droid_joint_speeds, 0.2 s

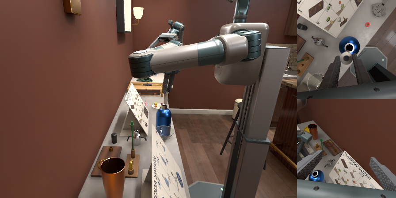R joints 52 45 -17 142 -99 88 21, 505 -150 550, 50 65 -58, 80 -59 3, 128. L joints 79 20 -84 136 -105 97 78, 406 17 333, 14 -9 -99, -57 -82 0, 32. Torso joints 919. Base. Camera 320 1069 652, 17 -93 -34, -98 -19 2

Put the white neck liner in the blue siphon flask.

[-0.02, 0.01, 0.02, 0.00, 0.01, -0.01, -0.02, 0.00, 0.00, -0.02, 0.00, -0.01, 0.00, 0.01, 0.00, 0.83, 0.000, 0.000, 0.000, 0.00]
